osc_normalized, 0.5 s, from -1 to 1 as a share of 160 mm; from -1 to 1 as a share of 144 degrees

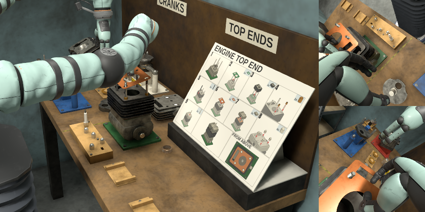R 553 145 991, -1 0 -100, 2 100 0, 11, tips 14 23 91, 14 54 92, 5 37 53. L 517 305 1032, -2 44 -90, 2 90 44, 48, tips 13 -9 105, 20 -70 105, 5 -70 105. Base. Camera 71 -991 1477, 42 79 -44, 89 -46 2

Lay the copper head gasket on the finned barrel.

[0.005, -0.004, -0.015, -0.001, 0.014, -0.001, 1.00, 0.000, 0.000, 0.000, 0.000, 0.000, 0.000, 0.000, 0.000, 0.000, 0.000, 0.000, 0.000, 0.000, 0.000, 0.000, -0.19, 0.000, 0.000, 0.000, 0.000, 0.000, 0.000, 0.000, 0.000, 0.000, 0.000, 0.000, 0.000]
